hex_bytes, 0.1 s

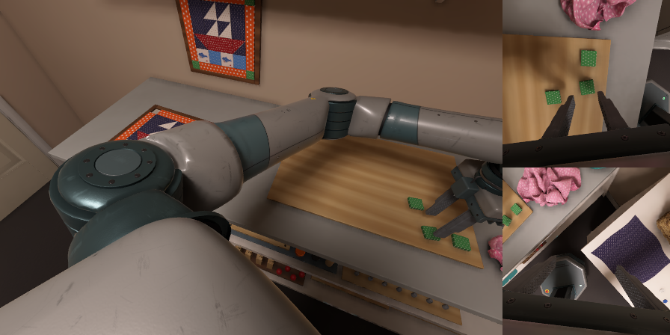R 537 307 -122, 0 100 0, 32 0 -95, 128. L 465 516 251, -2 100 0, -18 -1 -98, 49. Base. Head 52 50. Camera 581, 0 77 64, 100 0 0

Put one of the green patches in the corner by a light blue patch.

7FD7FD7FE8008008000008138088188008008009D1800800800800800
